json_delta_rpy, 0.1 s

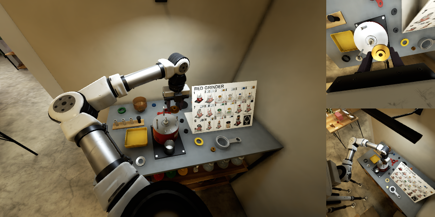R 674 -24 235, 0 -1 -100, 24 -97 1, 48. Base. Head 4 44. Camera 252 6 632, 72 5 -69, 6 -100 0

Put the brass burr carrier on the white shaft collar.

{"arm": {"position": {"x": -1.0, "y": 10.4, "z": -8.9}, "grip": 0.34}}
